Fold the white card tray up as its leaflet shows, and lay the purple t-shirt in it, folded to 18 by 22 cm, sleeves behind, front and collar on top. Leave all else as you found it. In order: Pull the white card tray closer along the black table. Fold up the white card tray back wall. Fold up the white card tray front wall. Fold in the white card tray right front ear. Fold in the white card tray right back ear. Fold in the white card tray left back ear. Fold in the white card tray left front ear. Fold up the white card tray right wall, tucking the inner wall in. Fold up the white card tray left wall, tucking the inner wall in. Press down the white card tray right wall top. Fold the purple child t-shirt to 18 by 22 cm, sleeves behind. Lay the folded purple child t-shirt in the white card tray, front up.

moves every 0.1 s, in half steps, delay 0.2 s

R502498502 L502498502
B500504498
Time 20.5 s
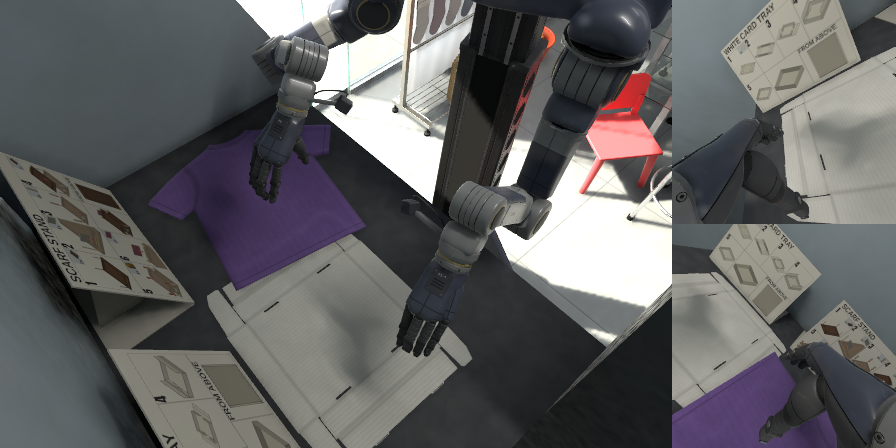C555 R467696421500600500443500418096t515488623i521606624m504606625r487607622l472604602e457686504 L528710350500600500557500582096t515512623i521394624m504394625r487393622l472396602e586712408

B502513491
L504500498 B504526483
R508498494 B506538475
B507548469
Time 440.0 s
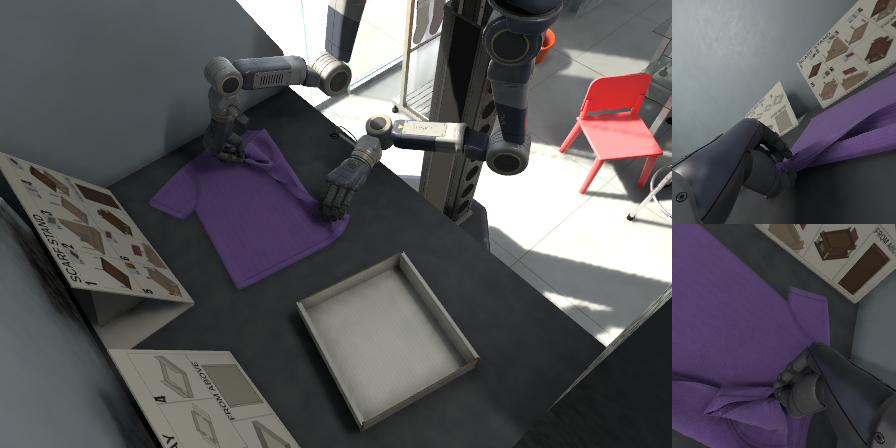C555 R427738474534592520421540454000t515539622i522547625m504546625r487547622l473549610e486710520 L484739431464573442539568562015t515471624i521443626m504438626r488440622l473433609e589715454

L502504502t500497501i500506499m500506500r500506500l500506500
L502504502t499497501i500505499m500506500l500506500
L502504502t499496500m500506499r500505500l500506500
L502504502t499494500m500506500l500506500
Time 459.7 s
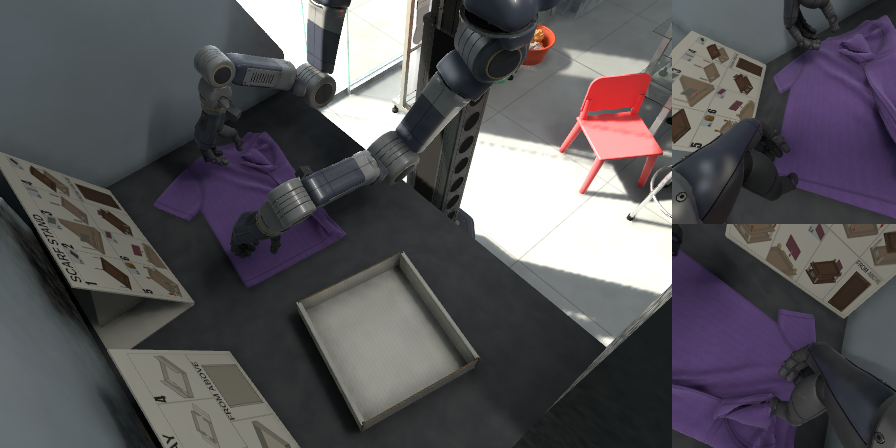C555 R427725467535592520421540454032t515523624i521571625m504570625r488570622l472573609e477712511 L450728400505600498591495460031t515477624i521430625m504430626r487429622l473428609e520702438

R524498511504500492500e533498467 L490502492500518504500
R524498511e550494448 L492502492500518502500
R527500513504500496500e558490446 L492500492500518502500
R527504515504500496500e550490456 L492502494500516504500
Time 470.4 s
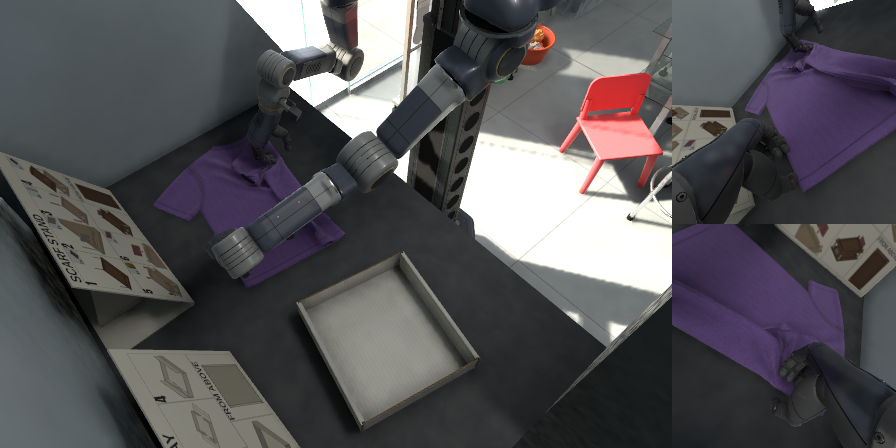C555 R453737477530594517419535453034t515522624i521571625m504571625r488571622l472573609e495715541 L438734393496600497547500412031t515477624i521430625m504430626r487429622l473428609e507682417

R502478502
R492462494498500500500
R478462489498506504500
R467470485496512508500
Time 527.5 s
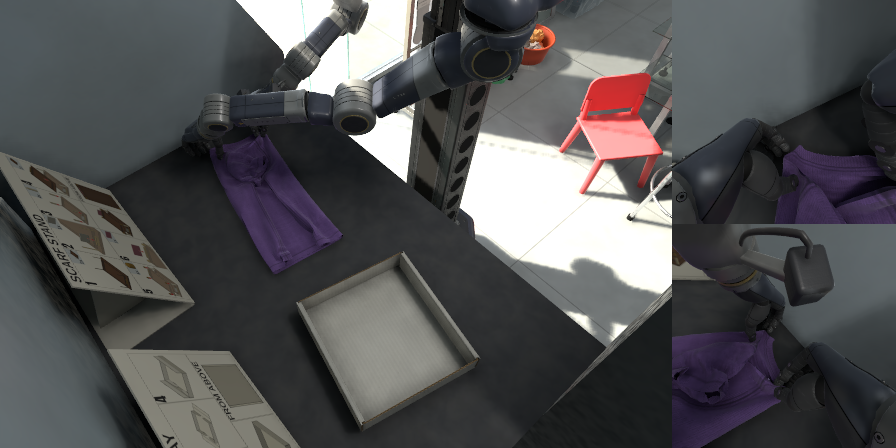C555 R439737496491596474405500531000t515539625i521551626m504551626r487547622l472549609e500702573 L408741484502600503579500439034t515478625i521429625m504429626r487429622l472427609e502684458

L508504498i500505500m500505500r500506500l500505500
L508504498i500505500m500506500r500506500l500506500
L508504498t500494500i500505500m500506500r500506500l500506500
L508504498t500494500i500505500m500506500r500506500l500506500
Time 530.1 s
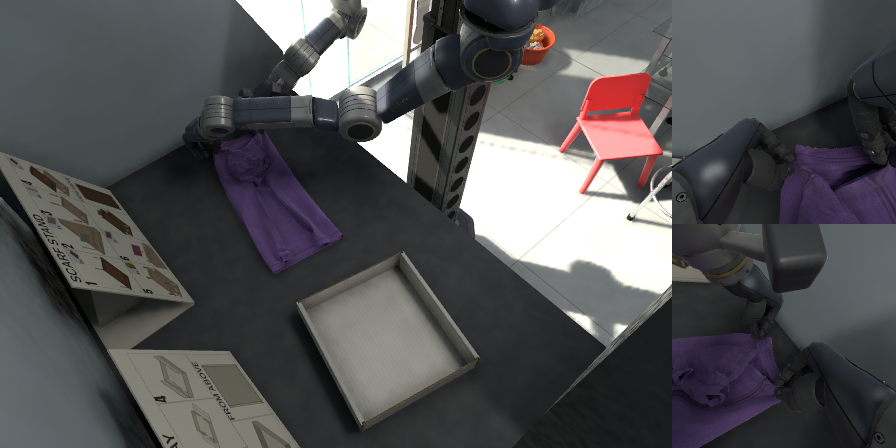C555 R438733495491597479404497528000t515539625i521551626m504551626r487547622l472549609e499703570 L410735481502600509579504438000t516462624i522448626m506451625r487453621l472451610e505688457

R504474488504500504500 L503468486508504500500
R506474488506500504500 L505466486510504500500
R505472486506500504500 L505466484510504500500
R503472486504500504500 L505468482508502500500
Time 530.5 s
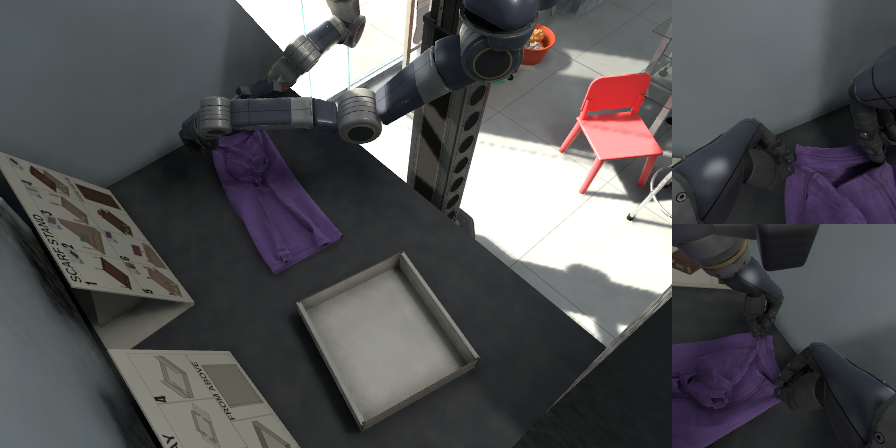C555 R438728493489598482404494527000t515539625i521551626m504551626r487547622l472549609e498707565 L410728479502599515577509437000t516462624i522448626m506451625r487453621l472451610e504688455

R505474484506500504500 L505468482506502502500
R507474484506500504500 L507468482506502504500
R507474482506500504500 L509468480508500504500
R507472482506500504500 L511470478508500504500
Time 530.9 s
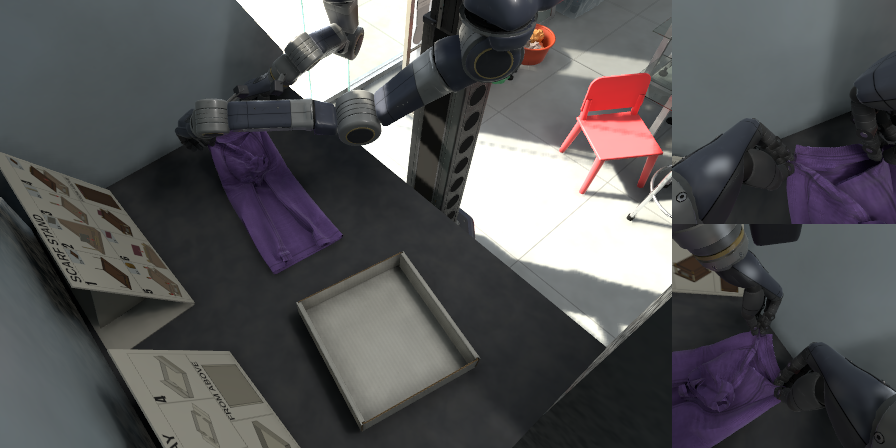C555 R439722490486598487404490526000t515539625i521551626m504551626r487547622l472549609e496711556 L411721475501598521576513436000t516462624i522448626m506451625r487453621l472451610e504687453

R509474480506500504500 L509470480506500504500
R509476482506500504500 L509472482506500504500
R506486490 L508482488
hold
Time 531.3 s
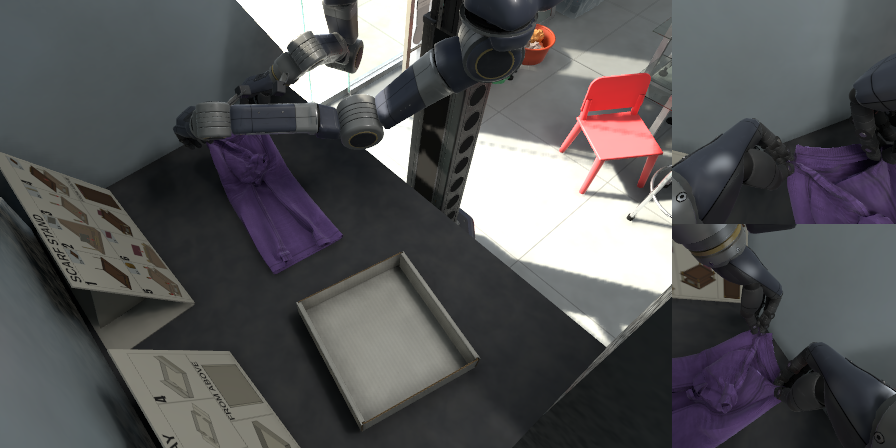C555 R440716486484598491404486526000t515539625i521551626m504551626r487547622l472549609e496714546 L413715471498596526575519437000t515461624i522448626m506451625r487453621l472451610e505689452

hold
hold
R502498500 L502498500
hold
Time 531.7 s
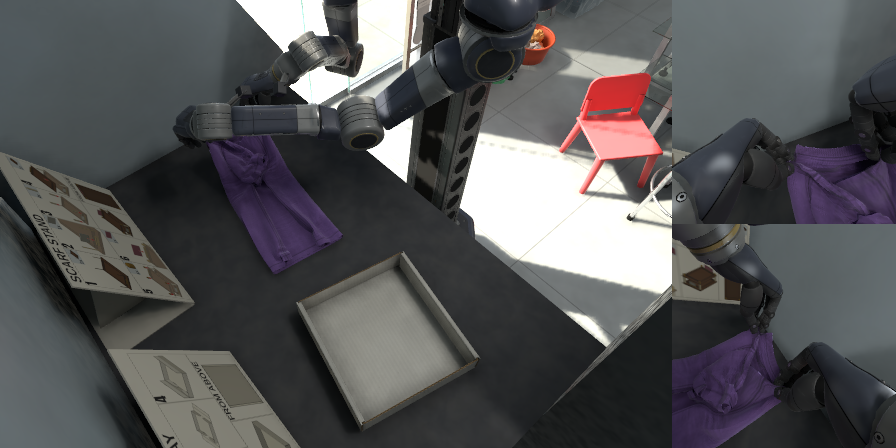C555 R440715485483598492404486526000t515539625i521551626m504551626r487547622l472549609e496715542 L413713470498596528575520437000t515461624i522448626m506451625r487453621l472451610e505689451

hold
hold
B500506500
B501517500
B502530500
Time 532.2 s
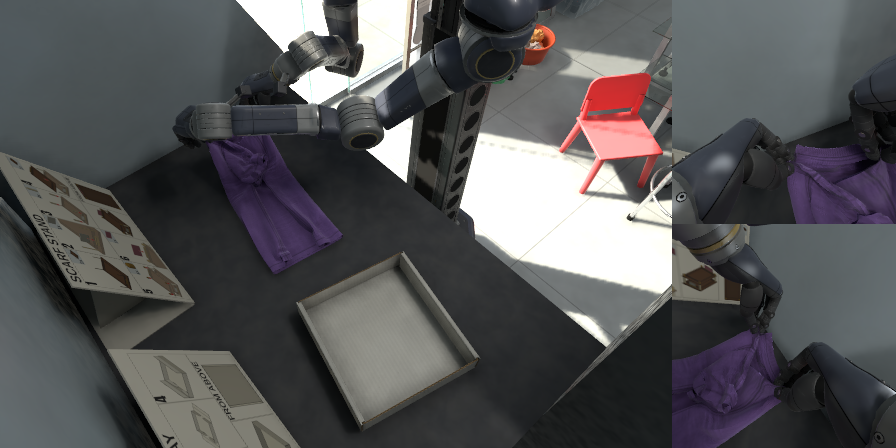C555 R440715485483598492404486526000t515539625i521551626m504551626r487547622l472549609e496715542 L413713470498596527575520437000t515461624i522448626m506451625r487453621l472451610e505689451

B502542500
B502551500
B503557500
B503561500
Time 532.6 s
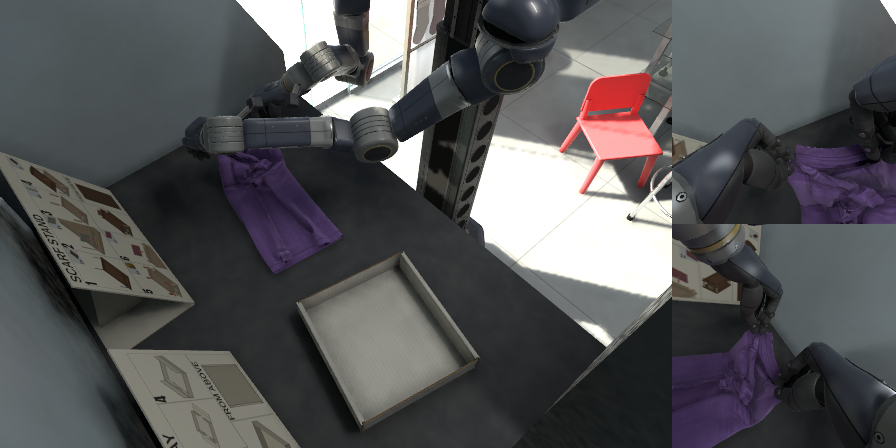C555 R449715473483598492404486526000t515539625i521551626m504551626r487547622l472549609e503715532 L422714458498596527575520437000t515461624i522448626m506451625r487453621l472451610e512689441

B503562500
B503559500
B503554500
B502548500
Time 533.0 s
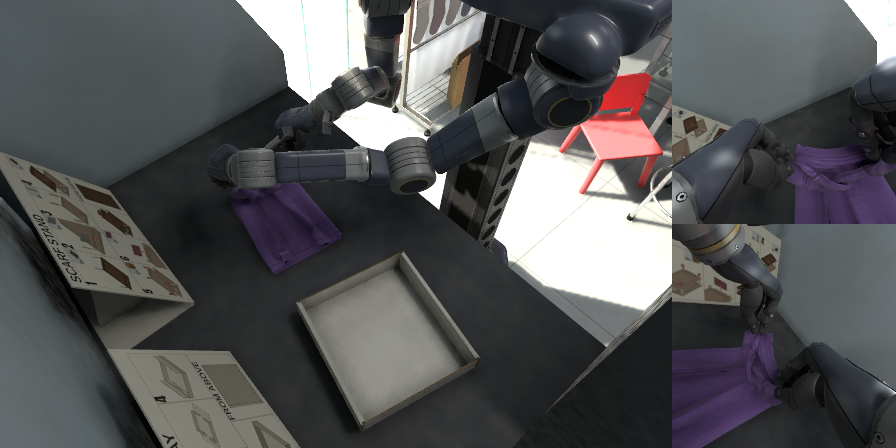C555 R466715452483598492404485526000t515539625i521551626m504551626r487547622l472549609e519715511 L439713436498596528575520437000t515461624i522448626m506451625r487453621l472451610e528689420

B501538500
B501526500
B501514500
hold
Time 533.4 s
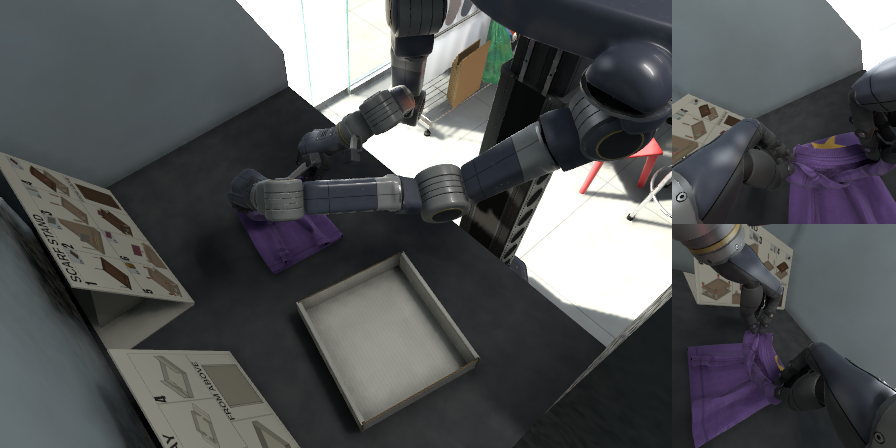C555 R479715435483598493405485526000t515539625i521551626m504551626r487547622l472549609e534715492 L452713419497596528575520437000t515461624i522448626m506451625r487453621l472451610e543689401

hold
hold
hold
hold
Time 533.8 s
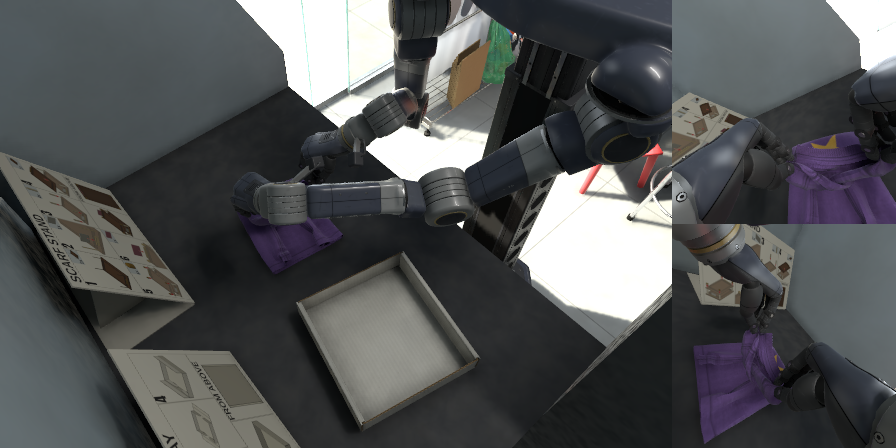C555 R479715435483598492405486526000t515539625i521551626m504551626r487547622l472549609e535715491 L451713419498596527575520437000t515461624i522448626m506451625r487453621l472451610e543689400

hold
hold
hold
R500510498504500504500 L500510496504500504500
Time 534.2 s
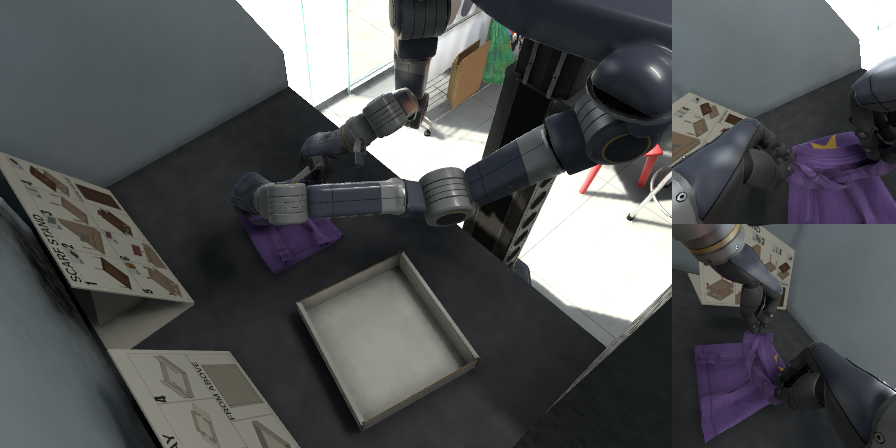C555 R479715434483598492404486526000t515539625i521551626m504551626r487547622l472549609e535715491 L452713419498596528575520437000t515461624i522448626m506451625r487453621l472451610e543689400

R500520492510500506500 L500520490510500506500
R500522490512500508500 L502526488512500506500
R500522488512500508500 L500524490512500508500
R500524490512500508500 L500524490510498508500
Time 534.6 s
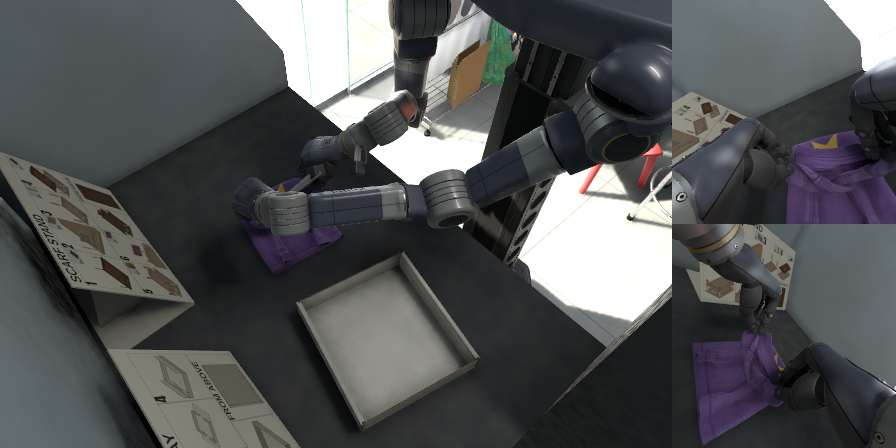C555 R478718434480598497405482525000t515539625i521551626m504551626r487547622l472549609e534715492 L451717418495595532575525438000t515461624i522448626m506451625r487453621l472451610e544690399

R500522490510500508500 L502524488510498508500
R502520490510500508500 L504524488512500508500
R504520488510500506500 L504522488512500508500
R504520488510500506500 L504522488510500508500
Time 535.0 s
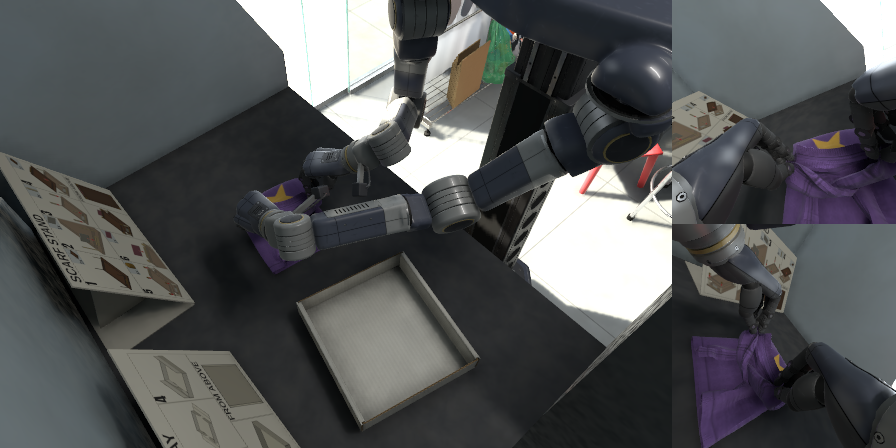C555 R477723432475597506406474523000t515539625i521551626m504551626r487547622l472549609e534715491 L450722416490591540574534441000t515461624i522448626m506451625r487453621l472451610e546692398

R504518488512500508500 L505522486510500508500
R506518488512500508500 L505520486512500506500
R506520488510500506500 L506520488512500506500
R506518488510500506500 L508518488510500508500
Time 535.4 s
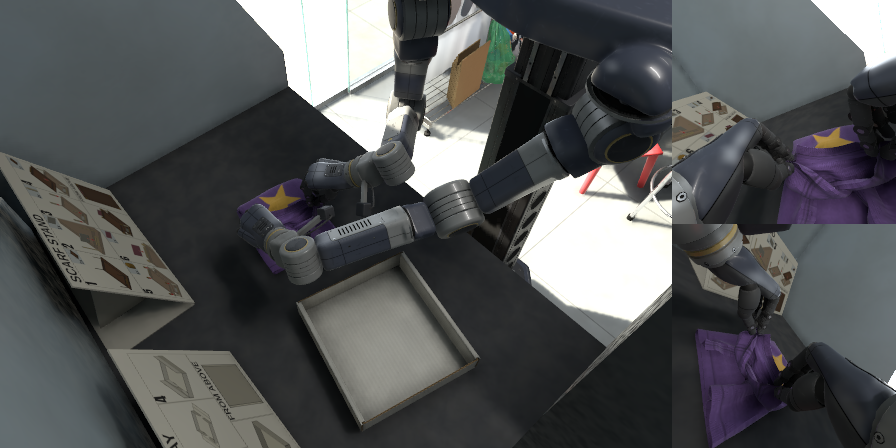C555 R478728429470594515408467521000t515539625i521551626m504551626r487547622l472549609e534715489 L451727413485587548572543445000t515461624i522448626m506451625r487453621l472451610e547693396

R508514488510498506500 L510518488508500508500
R510514488508498506500 L509518486508500506500
R508514488508500506500 L510518488510500504500
R508514488510500506500 L508516488510500506500
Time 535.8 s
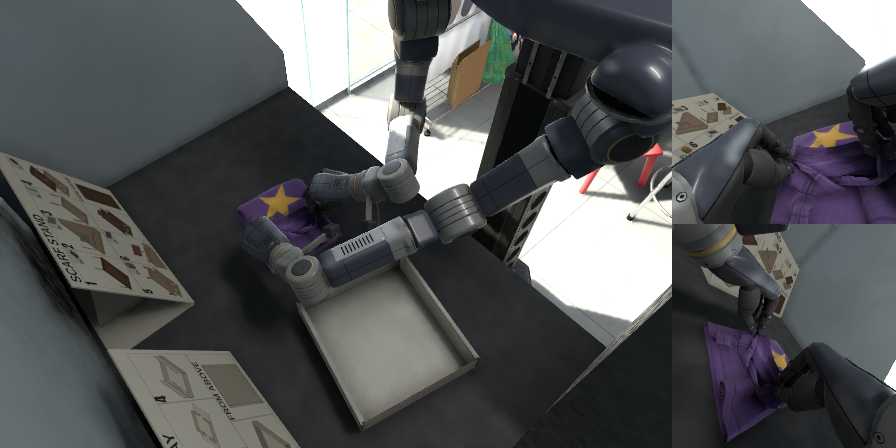C555 R478732427466591522409462517000t515539625i521551626m504551626r487547622l472549609e534716486 L452731410481582554569551449000t515461624i522448626m506451625r487453621l472451610e548694394

R508512490510500506500 L508514488508500506500
R506506494 L506508494506500504500
L504502498
hold
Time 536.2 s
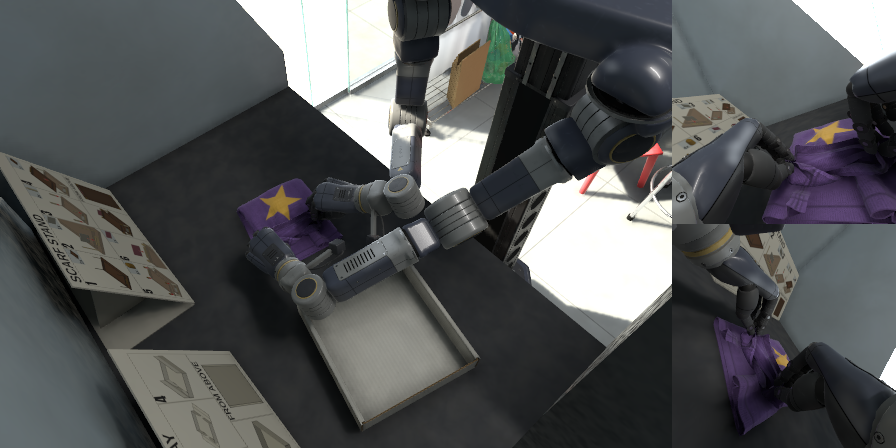C555 R480735424462588528411457514000t515539625i521551626m504551626r487547622l472549609e534716483 L453735408478577560567556452000t515461624i522448626m506451625r487453621l472451610e547693391

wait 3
R502500502 L502498502
R500502502 L502498504
hold
hold
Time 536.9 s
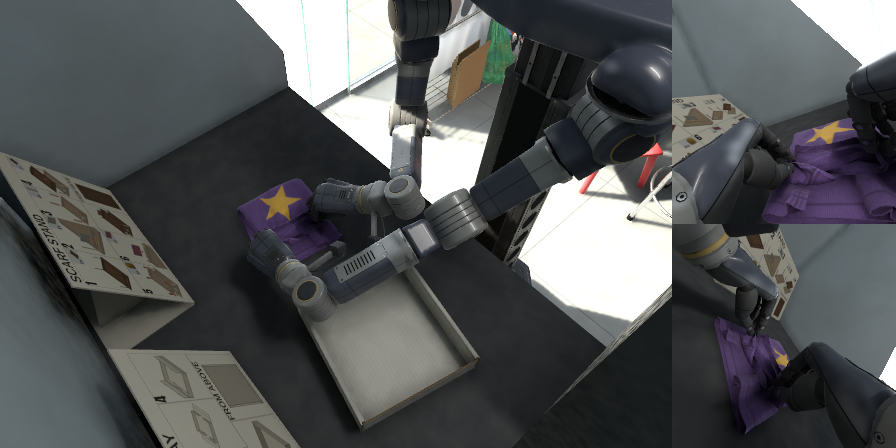C555 R480735425462588528411457514000t515539625i521551626m504551626r487547622l472549609e534716483 L453735408478577560567557453000t515461624i522448626m506451625r487453621l472451610e547693391

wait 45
R502498502l500501500 L502498500498500498500t504465482i497521490l500499500
R502496504498500500500t502509496i499498499m500502499r500507501l499506501 L500496502496500498500t502478490i498510495m499501497r499493501l498493501
R502496504496500498500t501493499i500511500m500512500r499516501l499517501 L500494502496500498500t500501498i499491500m498486501r500486501l498482501
R502496502496500498500t501483500i500519501m500516500r500519500l500523500 L500496502496500498500t500517501i499487499m498480501r500477501l500480500
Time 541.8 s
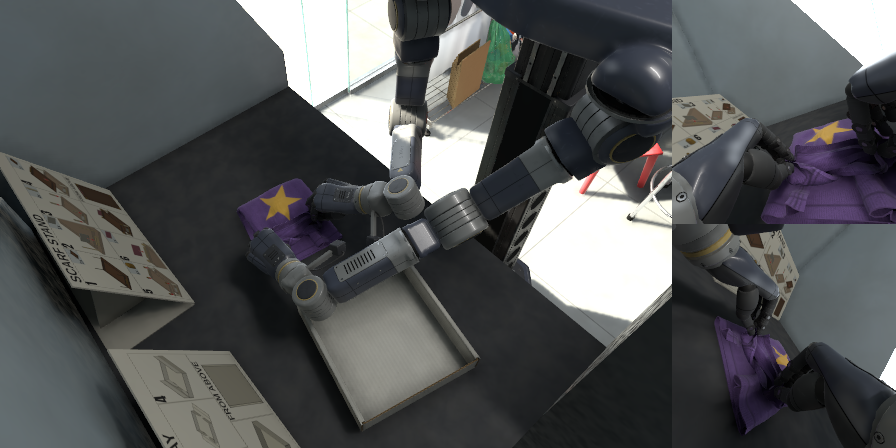C555 R479735425462588528411457514000t515539625i521551626m504551626r487547622l472549609e534716483 L453735408478577560568556452000t516461624i522448626m506451625r487453621l472451610e547693391

R500494502496502498500t501480500i500519499m500513499r501517499 L500496502496502498500t500522501i500482499m499484500l501485499
R500496502496502498500t500488500m500511499r501511499l501509499 L500494502496502498500t500517501m500489499r501489499
R502496504496500498500i500504499m500506500l501504499 L500496502496500498500t500506500i500493500m500495500l501494499
R502496504496500498500 L500496502496500498500
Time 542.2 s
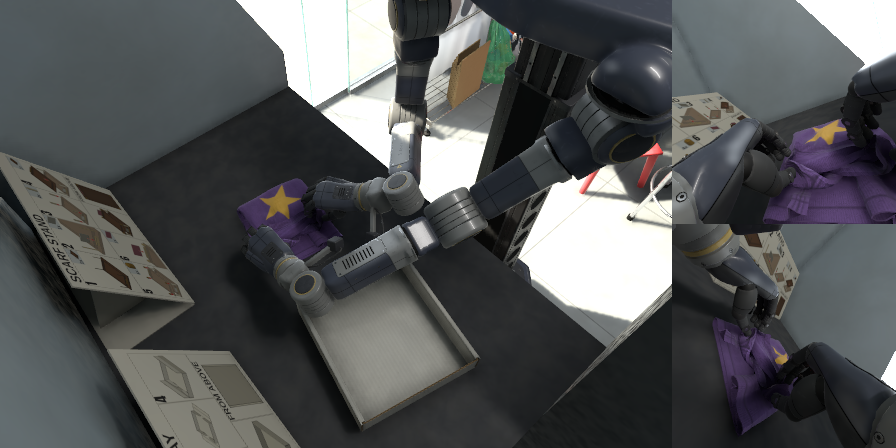C555 R479734425464590525410459516027t515525624i521568626m504566625r487567622l471571610e534716484 L452734408480579558568554450024t515473624i521434625m504433625r487431622l471431610e547693391

R502496504496500498500 L500494502496500498500l501498500
R502496504496500498500 L500494502496500498500
R502496502496500498500 L502496502496500498500
R502496502496500498500 L500496502496500498500
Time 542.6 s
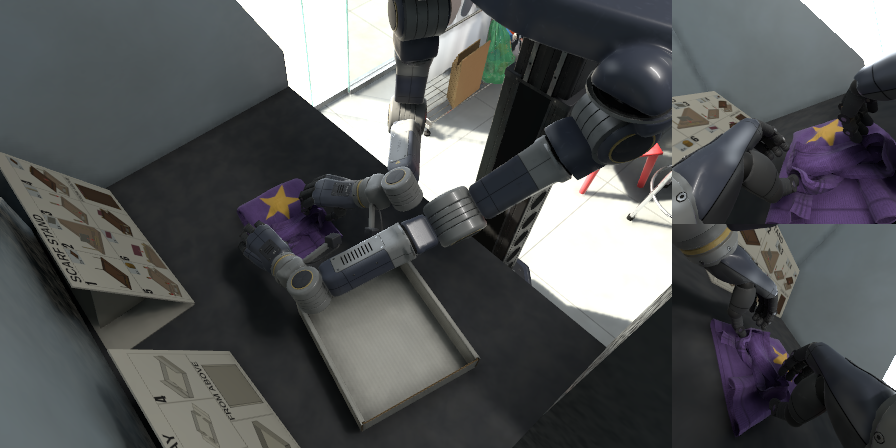C555 R479734426465591523410461518036t515521624i521572625m504572625r488573622l472575609e534716485 L452734408481581555569551449036t515479624i521427625m504428625r488427621l472425609e547693392

R500496502496500498500 L500496502496500498500
R500496502 L500496502496500498500
R502496502498500500500
hold
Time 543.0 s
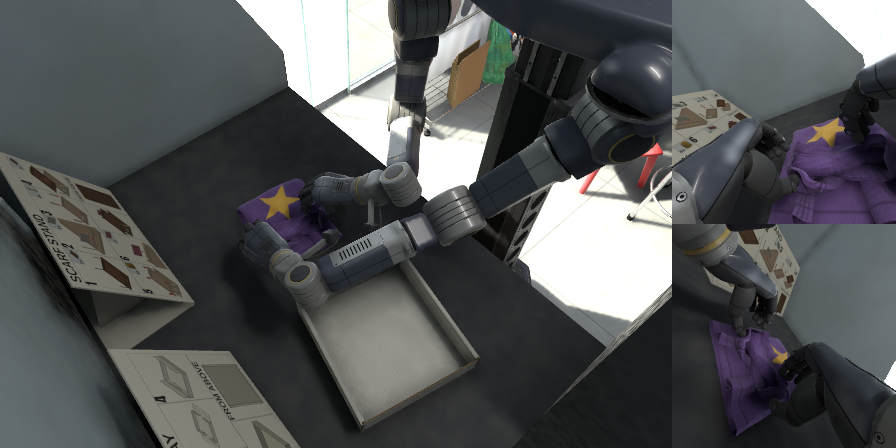C555 R479733426467592520409463519036t515521624i521572625m504572625r488573622l472575609e534716486 L452733409483583553570548447036t515479624i521427625m504428625r488427621l472425609e547693392

hold
hold
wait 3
R498492504490504496500 L500488504494502494500
R496484508478506495500 L498480508488504488500
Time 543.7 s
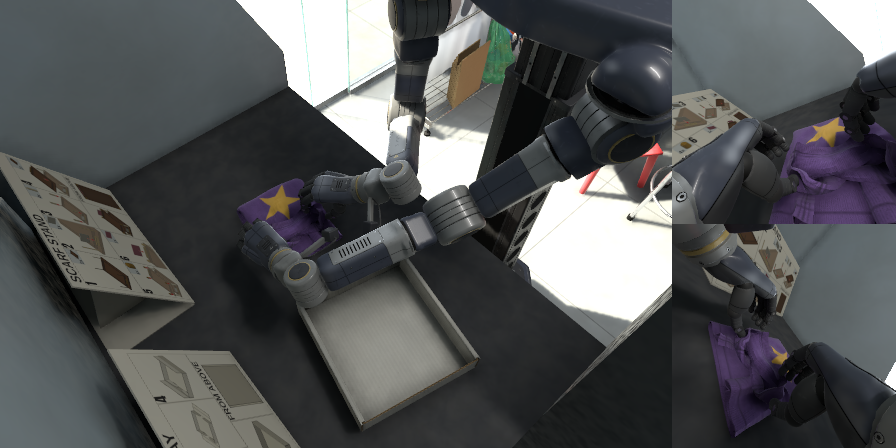C555 R479733426467592519409463519036t515521624i521572625m504572625r488573622l472575609e534716486 L451733409483584552570547446036t515479624i521427625m504428625r488427621l472425609e547693392

R494480510474506495500 L496478510485504487500
R494482510474506495500 L496478512485504487500
R494484510476506495500 L496480512485506487500
R494486510476506493500 L498482512483506487500
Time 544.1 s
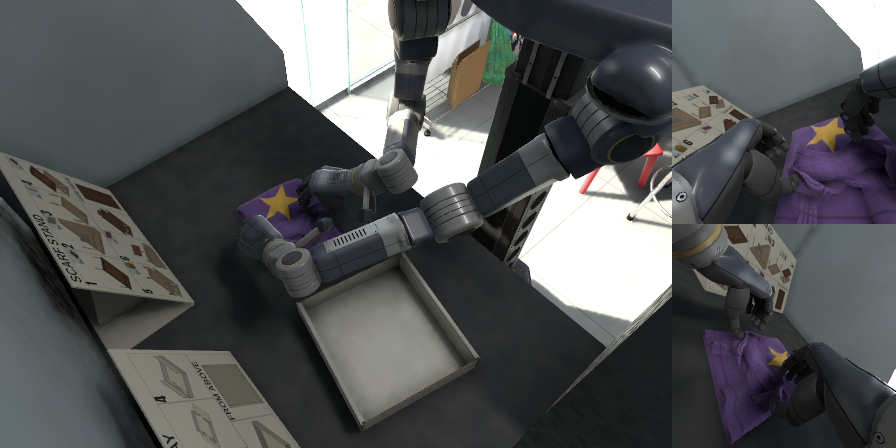C555 R478730427470595508409469527036t515521624i521572625m504572625r488573622l472575609e534715489 L451730410490588546572538442036t515479624i521427625m504428625r488427621l472425609e545691393

R494490510476504491500 L498486512481502487500
R494494512476502489500 L499490514479500487500
R494496512477500487500 L501492516478500489500
R494498510477500487500 L501496518475500487500
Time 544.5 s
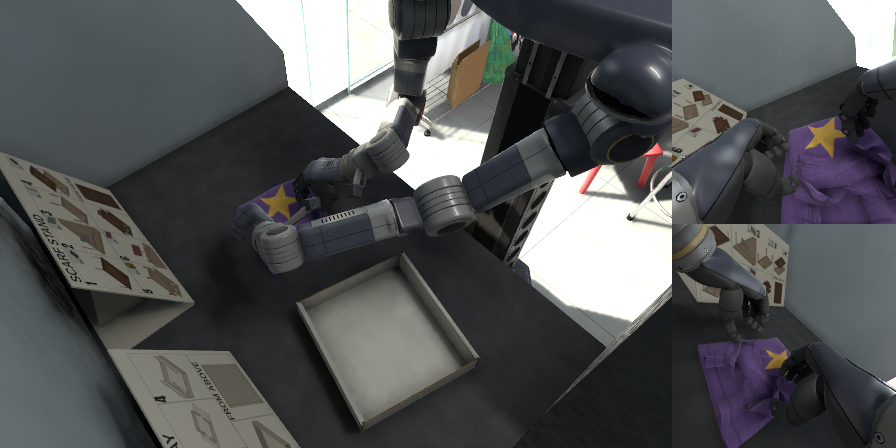C555 R477727428476597490408481535036t515521624i521572625m504572625r488573622l472575609e534714494 L450727412502594534573522436036t515479624i521427625m504428625r488427621l472425609e541686393

R494500510477500487500e503490532 L501498518475500487500
R496502510477500487500e505488534 L501500516477500487500
R498504506478500489500e509490530 L502504510480500489500
R498508504480500491500 L502508506480500491500
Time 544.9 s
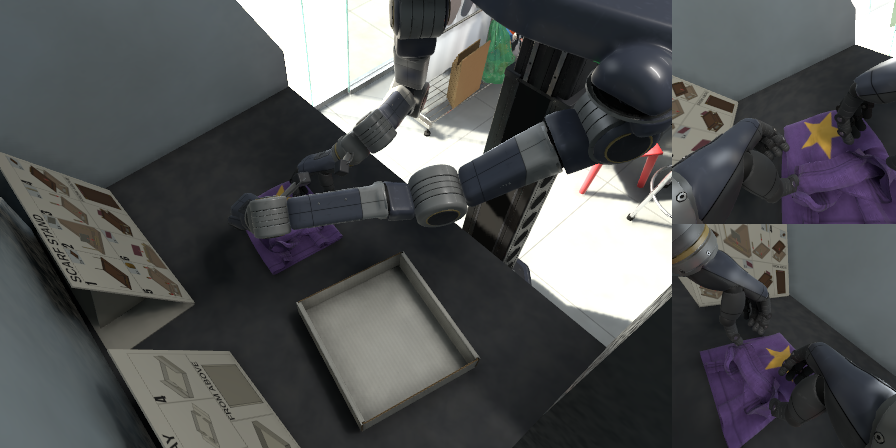C555 R475727430486595473407497537036t515521624i521572625m504572625r488573622l472575609e535712501 L450727415511598517574503433036t515479624i521427625m504428625r488427621l472425609e538681396

R500512504482500491500 L504512504482500491500
R502514502482500489500 L502512504482500491500
R502514502482500489500 L502512504482500491500
R502512502484500491500 L504512502484500491500
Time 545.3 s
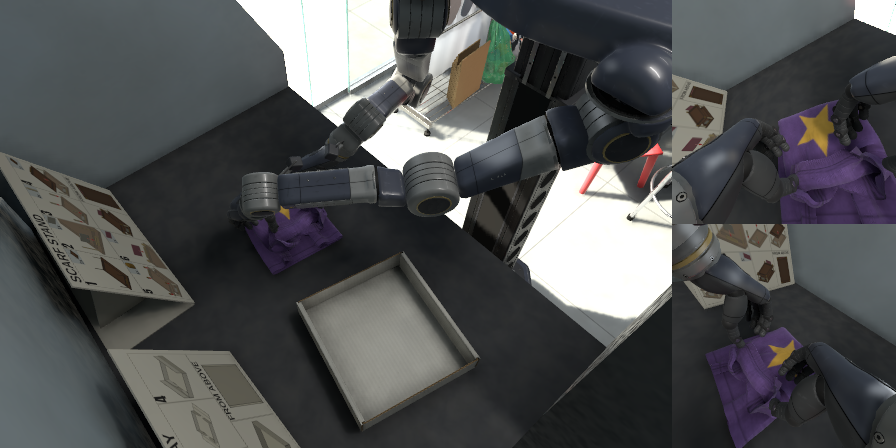C555 R475729431494591458408511537036t515521624i521572625m504572625r488573622l472575609e537710507 L450729416520598502574486434036t515479624i521427625m504428625r488427621l472425609e534676398

R508508494 L510508492490500494500
R513504483 L513500481
R517502477500500500500 L517500475
R515500479 L517498477
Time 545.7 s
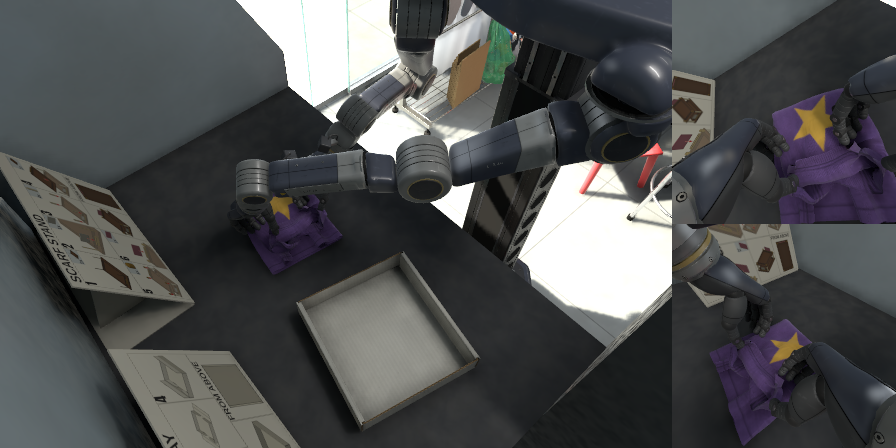C555 R476732431500586448409521535036t515521624i521572625m504572625r488573622l472575609e540708511 L451731416527596490573473437036t515479624i521427625m504428625r488427621l472425609e531668399

R515500481 L515498479
R515500481 L515498479
R515498481 L515498477
R513496481 L515496477
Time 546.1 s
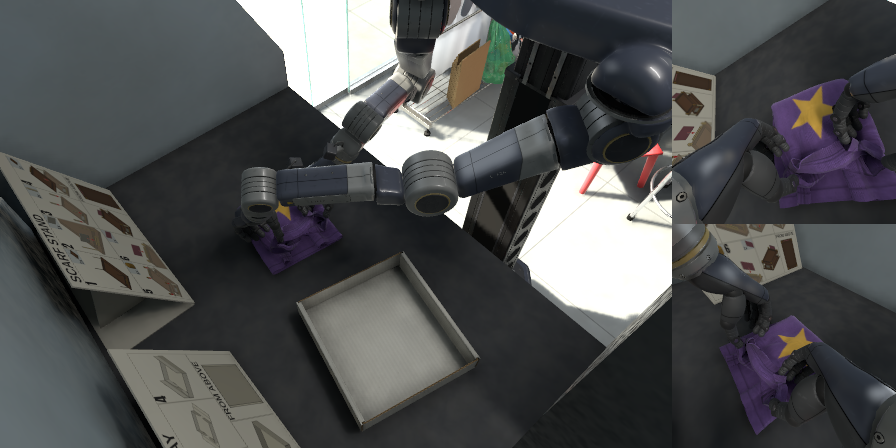C555 R479732426500585448409521535036t515521624i521572625m504572625r488573622l472575609e539709509 L454731411526596490573474437036t515479624i521427625m504428625r488427621l472425609e534675397

R515496479 L515496477
R513496481 L515496479
R510496490 L512496488
hold
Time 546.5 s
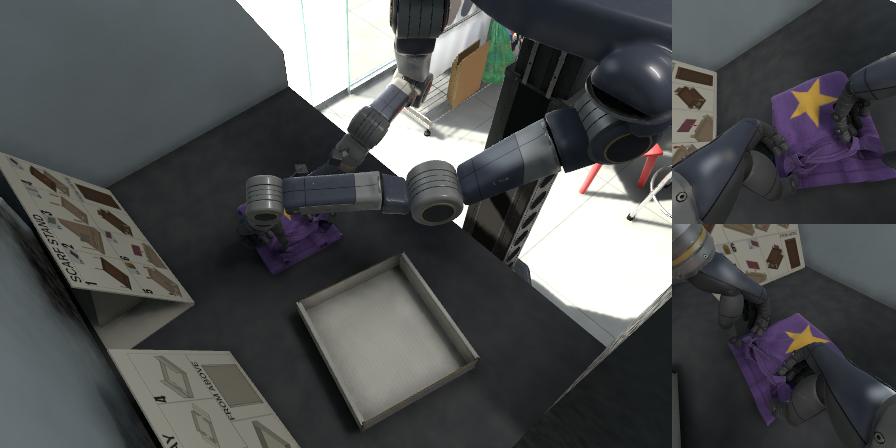C555 R481732422500586448409521535036t515521624i521572625m504572625r488573622l472575609e537711506 L457731406526596490573474437036t515479624i521427625m504428625r488427621l472425609e537680395

R502500500
hold
hold
hold
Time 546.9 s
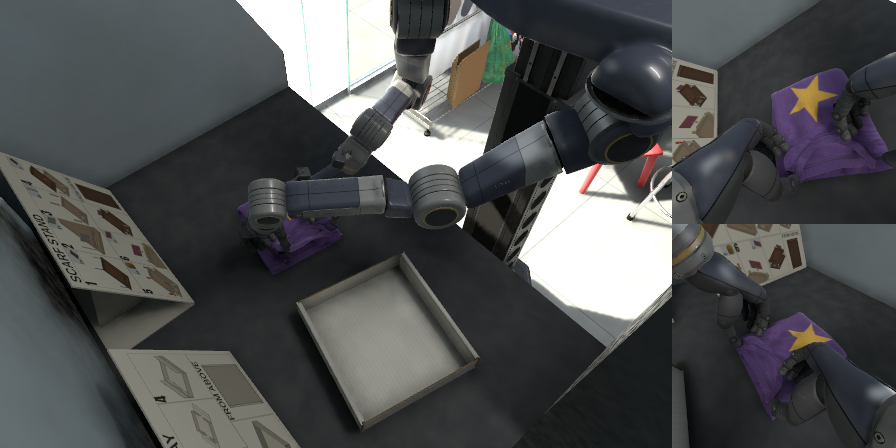C555 R482732420500586448409521535036t515521624i521572625m504572625r488573622l472575609e537711505 L458731404526596490573474437036t515479624i521427625m504428625r488427621l472425609e537681394

hold
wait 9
R498484506506492504500 L498488500504492506500t500504500i500496500m500496500r500496500l500496500
R490472512514486507500 L494478500506482510500
R485470521516484507500 L492476502506478512500
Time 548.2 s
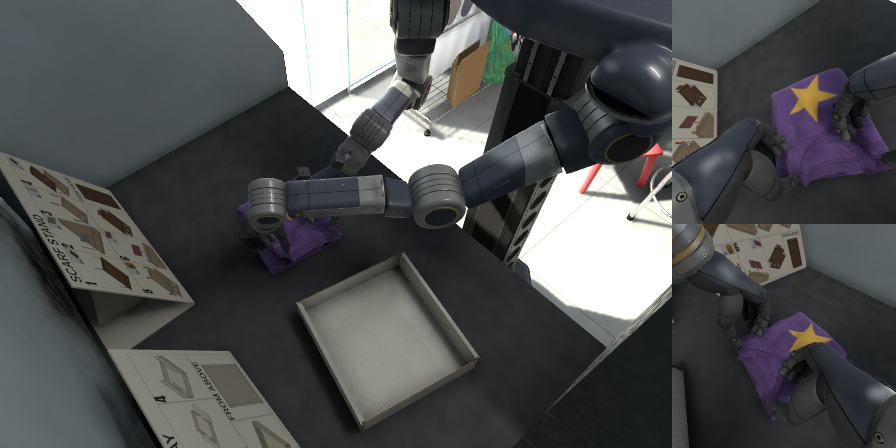C555 R482732420500586449408521534036t515521624i521572625m504572625r488573622l472575609e537711504 L457731404526596491573474437037t515479624i521427625m504428625r488427621l472425609e537681394

R481474525516482509500 L492480504507478514500
R483484525514480511500e496496510 L494488502506476510500
R487492521513478514500 L496494500504474506500
R487496521513476516500 L496496500502474506500
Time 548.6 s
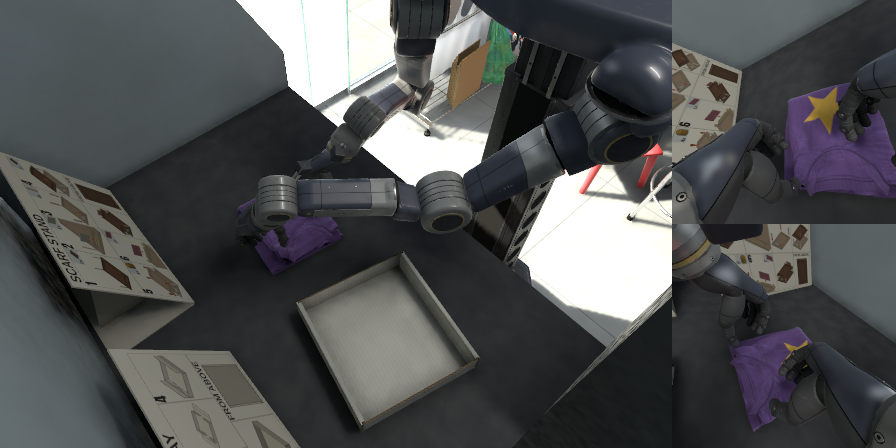C555 R478726425501592460403511524036t515521624i521572625m504572625r488573622l472575609e538712502 L455726405518598500585485449044t515483624i521423625m504424625r488423621l472422609e541686395

R487496521513476516500 L496498502502474506500
R489496518513474516500 L498498502502472506500
R489496518513474516500 L498496500500472506500
R489498518513476516500 L498498500502474506500
